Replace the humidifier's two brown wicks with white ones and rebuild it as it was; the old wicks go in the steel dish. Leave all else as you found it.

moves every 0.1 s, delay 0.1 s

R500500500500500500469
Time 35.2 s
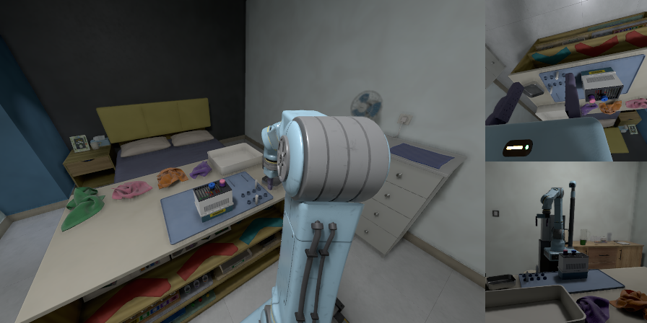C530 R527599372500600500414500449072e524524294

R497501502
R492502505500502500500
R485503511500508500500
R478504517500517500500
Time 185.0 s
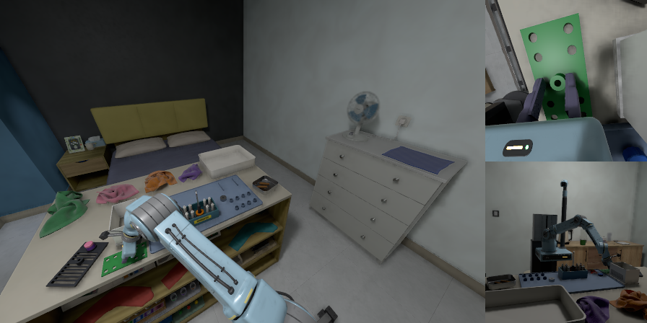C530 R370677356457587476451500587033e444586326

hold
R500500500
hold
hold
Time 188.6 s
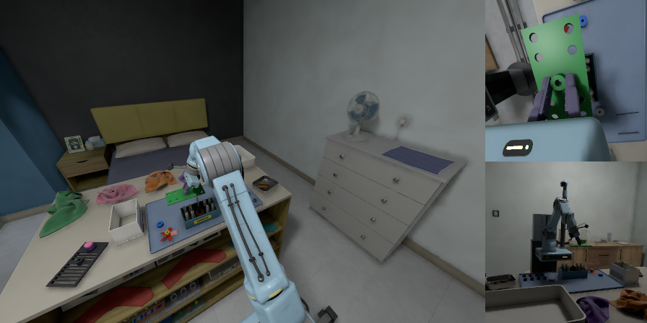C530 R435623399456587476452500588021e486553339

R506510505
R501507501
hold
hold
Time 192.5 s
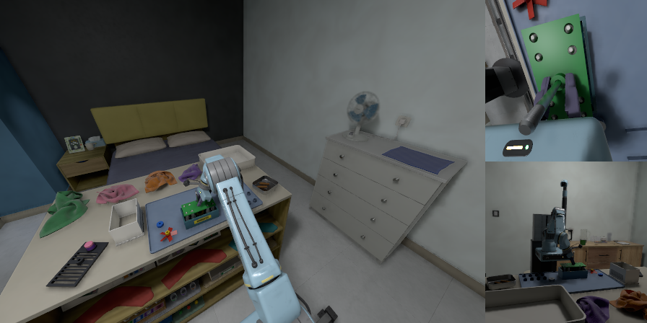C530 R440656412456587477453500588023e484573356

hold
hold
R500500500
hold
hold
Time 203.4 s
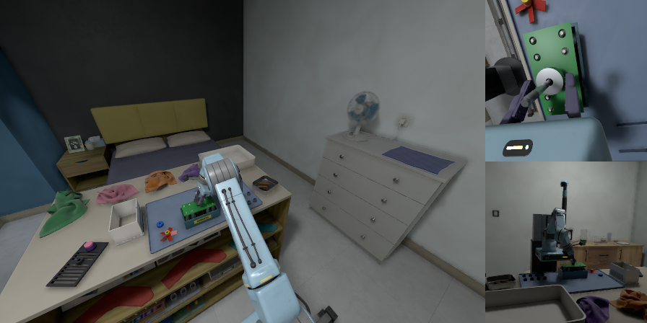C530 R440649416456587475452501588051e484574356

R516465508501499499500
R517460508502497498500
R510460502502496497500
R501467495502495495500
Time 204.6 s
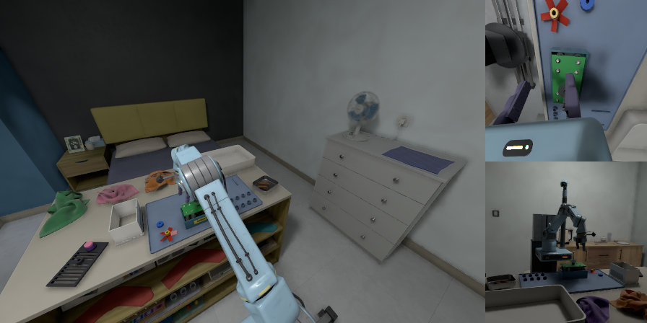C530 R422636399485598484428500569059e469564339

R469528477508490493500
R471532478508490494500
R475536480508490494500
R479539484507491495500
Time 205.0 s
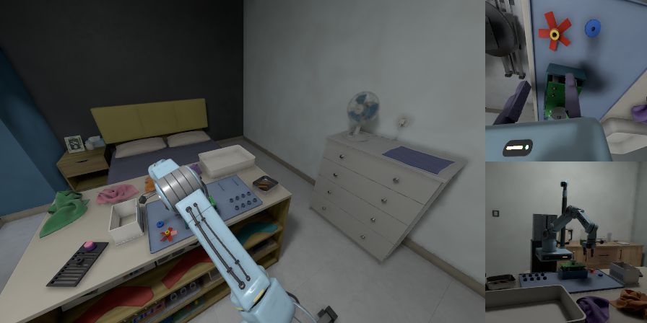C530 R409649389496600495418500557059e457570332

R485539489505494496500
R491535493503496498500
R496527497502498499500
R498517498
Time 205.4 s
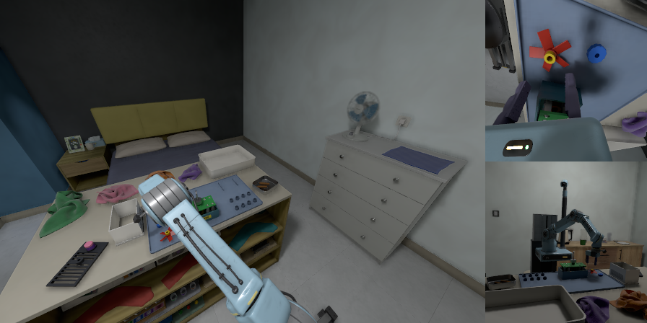C530 R405664386501600500414501551059e451577330

R500508499
hold
hold
hold
R500503501
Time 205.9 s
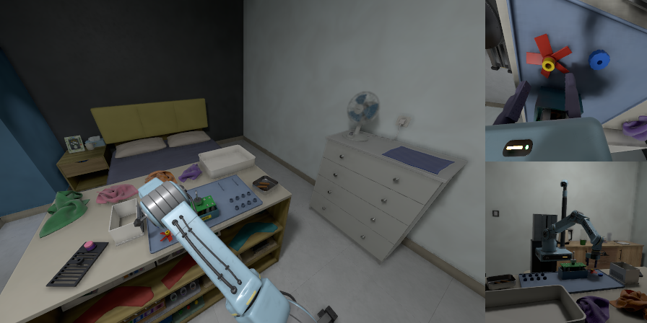C530 R405667386501600500414500551059e450578330

R500508501500501501500
R500515500500502501500
R500520500500502500500
R499521500
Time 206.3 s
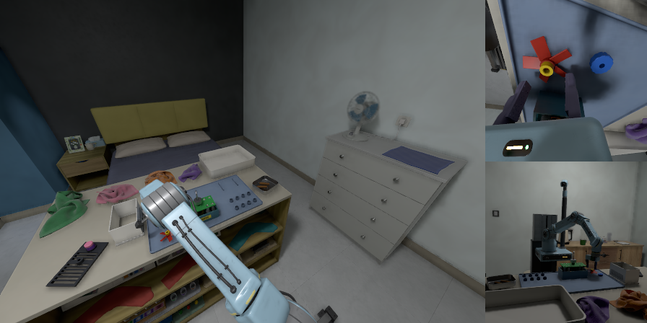C530 R405672386500600500415500553059e449581331

R500518500
R503513498
R504508497
R502503498
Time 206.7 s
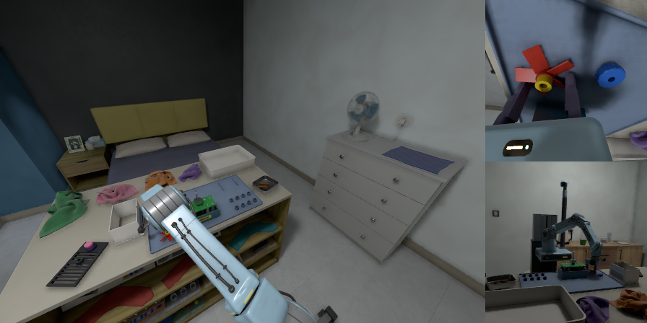C530 R406678385500600500415500553059e448583332

R501501499
hold
R500500500500500500484
hold
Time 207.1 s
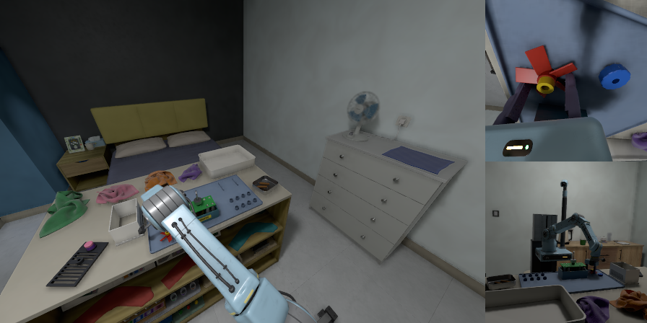C530 R406679385500600500415500553057e448583332

hold
hold
R500499500500500500493
hold
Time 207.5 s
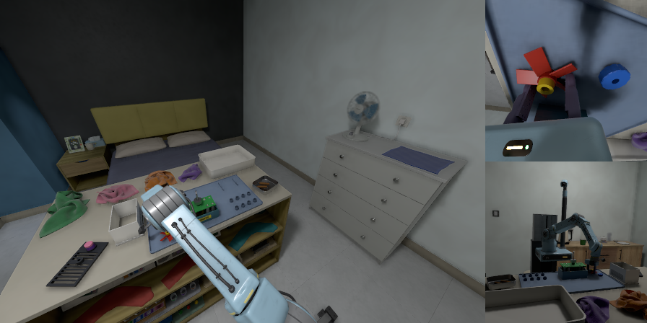C530 R406679385500600500415500553047e448583332

R500500500
hold
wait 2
R500494500
R500487500
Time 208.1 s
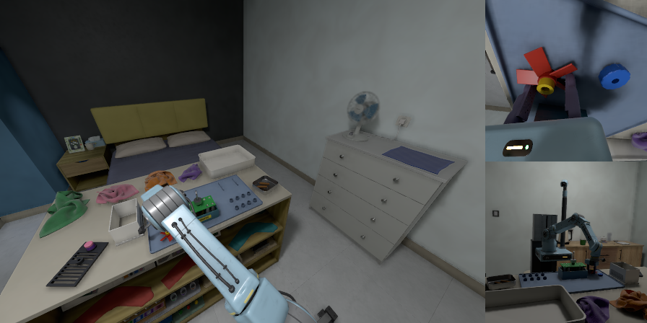C530 R406678385500600500415500553047e449583331

R500478500500499500500
R500474500500496500500
R501469501500491500500
R503467502500486500500
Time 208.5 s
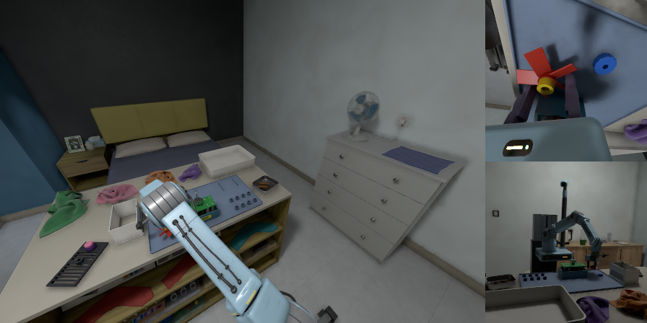C530 R406667385500600500412500548047e451576330

R503467503500482500500
R504469503500480500500
R505470504500480500500
R506471505500480500500
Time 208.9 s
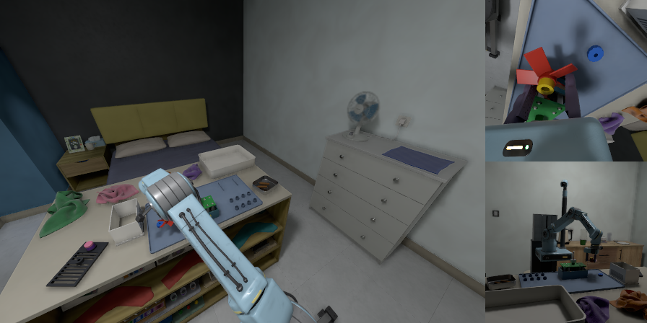C530 R408653386500600500402500521047e457569330

R507471506500479500500
R509472507500479500500
R511473508500480500500
R514476510500480500500
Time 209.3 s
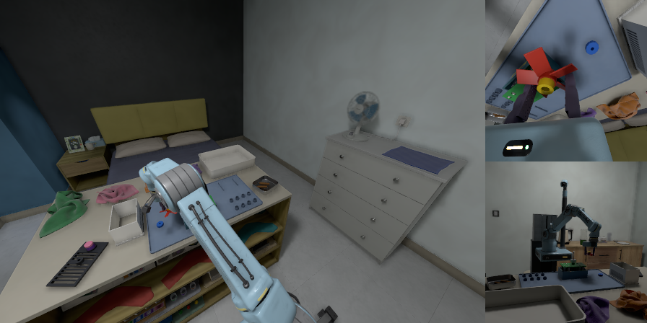C530 R412641389500600501401500490047e463563332

R516477512500479500500
R518480514500480500500
R519483515500480500500
R521486516500480499500
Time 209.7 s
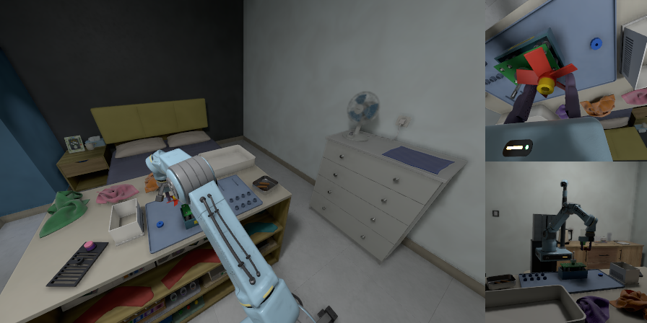C530 R419632395499600500408499460047e470560335

R522489517500480499500
R523491518500480500500
R523493518500483500500
R522496517500486500500
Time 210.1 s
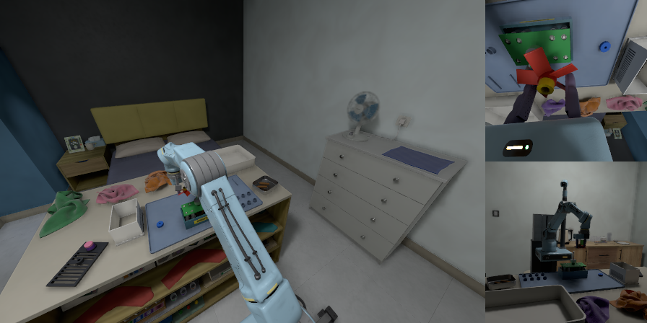C530 R429628403500600500423500436047e477559339

R519502515500490500500
R516507512500494500500
R509509507
R504508503500499500500
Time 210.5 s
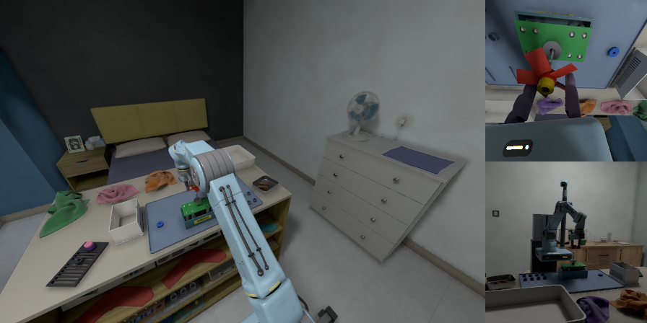C530 R436630408500600500431500428047e480559343

hold
hold
hold
R500504499
R500508498
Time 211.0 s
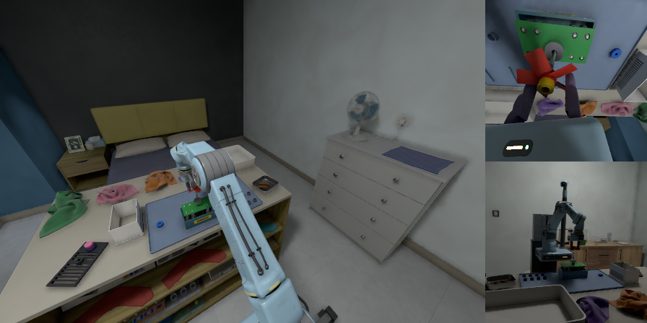C530 R436631408500600500431500428047e480560343

R500509499
R500507500
R500506500
R500505500
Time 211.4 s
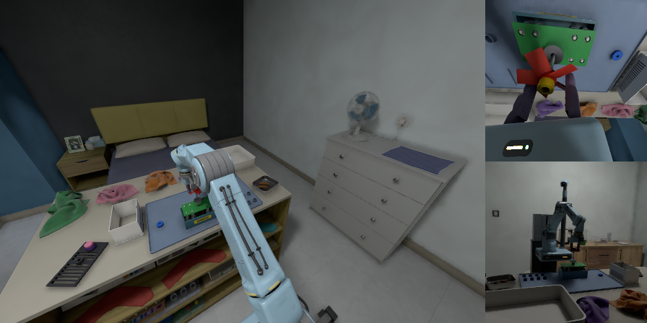C530 R436634408500600500431500428047e480560343

R500503500
hold
hold
R500504500
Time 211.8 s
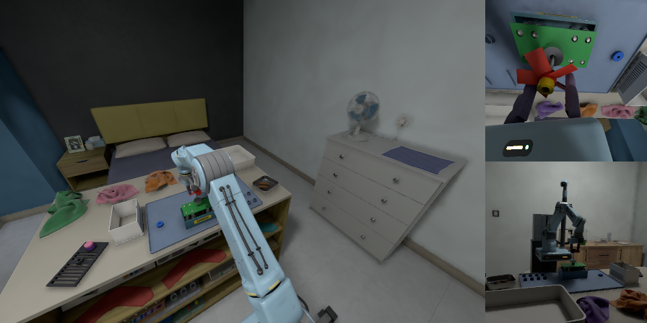C530 R436636408500600500431500428047e480560343

R500509500
R500517500
R500523500
R500523500
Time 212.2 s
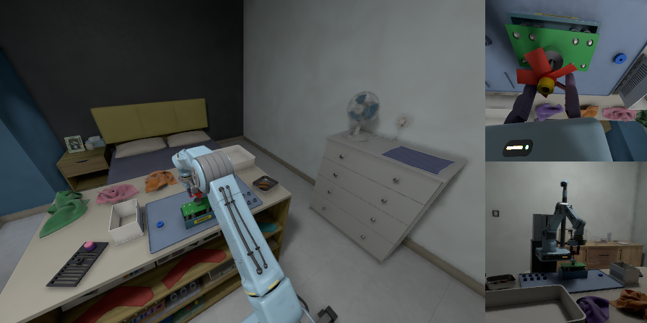C530 R436642408500600500431500428047e479563345

R500519500
R500513499
R500508500
hold
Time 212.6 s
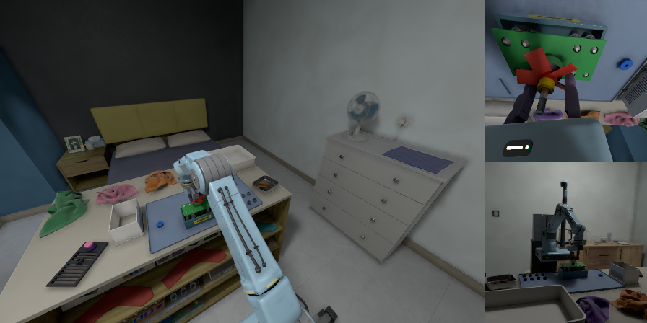C530 R436648408500600500431500428047e478565346

R500501500
hold
hold
R500501500500500500512
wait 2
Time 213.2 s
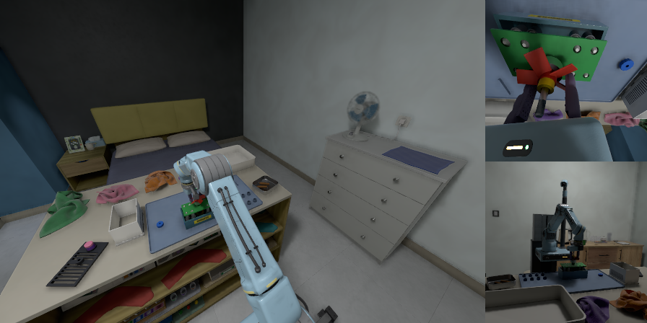C530 R436649408500600501431500428051e478565346

hold
hold
hold
R498497498
R497493496
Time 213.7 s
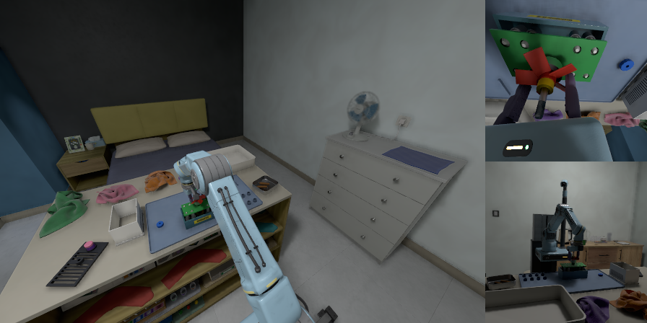C530 R436649408500600500431500428059e478565346

R497486497
R499479499
R500471500
R500465500
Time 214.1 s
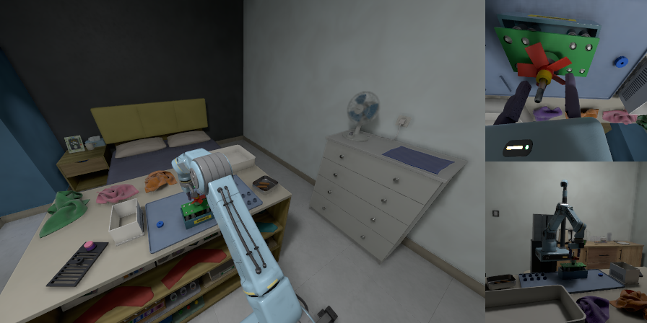C530 R435642407500600500431500428059e479561344

R500465500
R499470500500499500460
R494482498499496500460
R489495497499491500460
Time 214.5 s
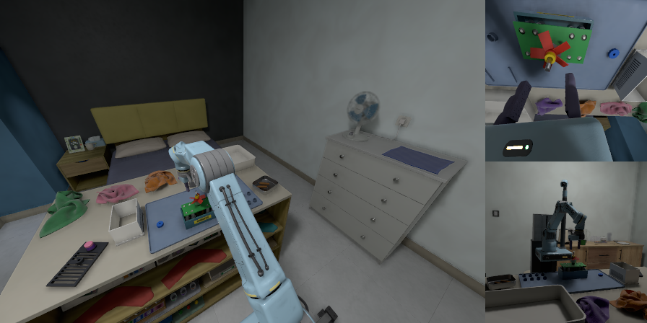C530 R435628407500600501432500427054e480558341

R485507497500480500468
R483513496500470500500
R481516496500462500500
R480519496500457500500
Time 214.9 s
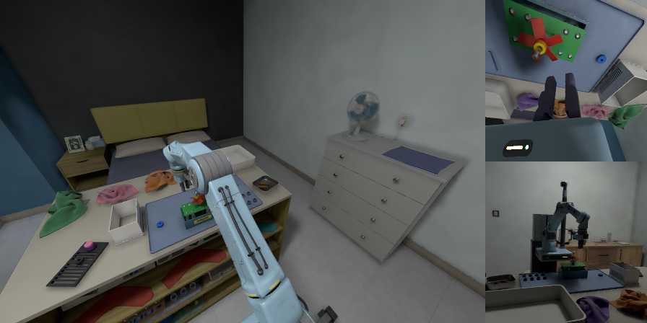C530 R428631405500600500461500408016e477563344

R481520496500456500500
R482520496500457501500
R484521496500461501500
R487519497500468500500
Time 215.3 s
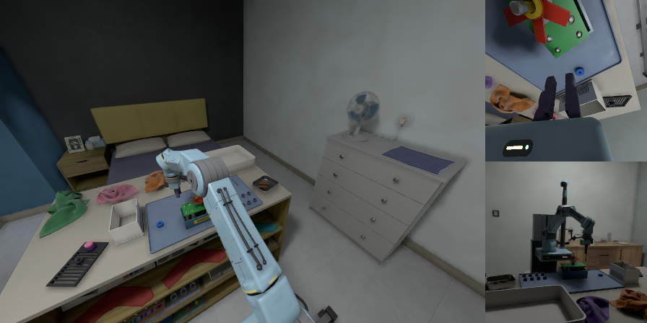C530 R420639403500600500525500403016e475569347

R491516498500480500500
R495513499500490500500
R499507500
hold
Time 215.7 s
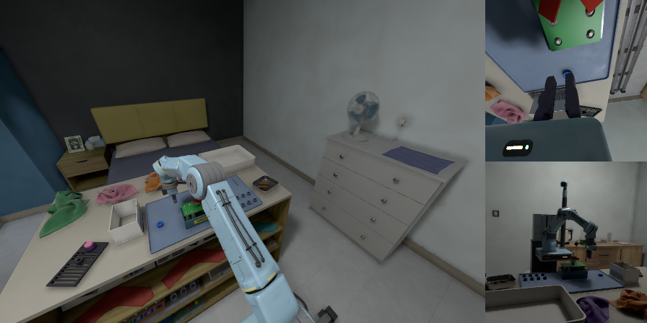C530 R417646403500600500549500413016e473573349

R500500500500500501500
hold
hold
hold
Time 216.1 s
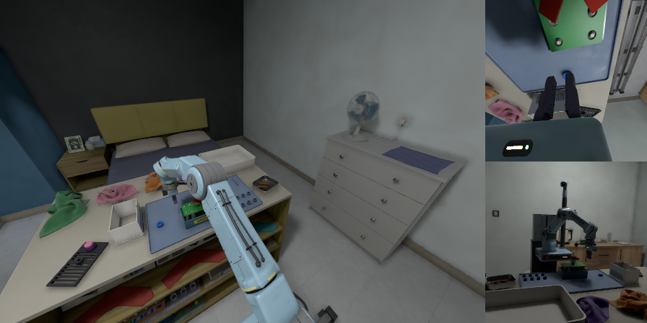C530 R417646403500600500550500413016e474572349

B500506500
B500518500
B500532500
B500543500
